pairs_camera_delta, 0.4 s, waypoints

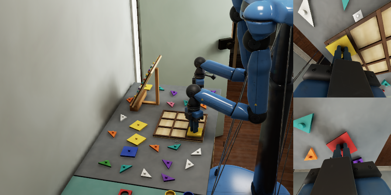R 341 -19 2155, 5 87 48, 8 -48 87, 10. L 252 171 1763, 8 90 43, -55 -32 77, 10. Base. Camera 1858, -4 -87 -48

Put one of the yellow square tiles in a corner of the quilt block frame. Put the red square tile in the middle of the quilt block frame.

R: position x=+0 y=+0 z=+0 grip=-10 | L: position x=+1 y=+3 z=+0 rotation rx=+0.1 ry=+0.0 rz=-0.1 grip=-10 | base forward=+0 left=+0 turn_left=+0.0
